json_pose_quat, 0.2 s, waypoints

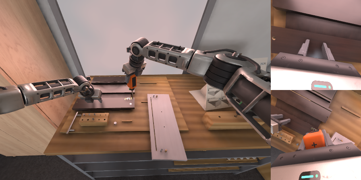R 603 -32 202, 30 19 -94, 57 -82 1, 42. L 596 192 54, 36 -5 -93, -14 -99 0, 44. Base. Camera 120 -9 542, 75 -7 -66, -10 -99 0
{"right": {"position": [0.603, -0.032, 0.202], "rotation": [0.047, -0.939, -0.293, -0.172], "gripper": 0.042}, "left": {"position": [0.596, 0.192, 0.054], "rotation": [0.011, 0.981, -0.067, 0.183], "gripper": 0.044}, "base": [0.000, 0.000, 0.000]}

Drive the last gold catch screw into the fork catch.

{"right": {"position": [0.606, -0.031, 0.202], "rotation": [0.057, -0.939, -0.292, -0.176], "gripper": 0.032}, "left": {"position": [0.595, 0.193, 0.036], "rotation": [0.011, 0.982, -0.064, 0.176]}}
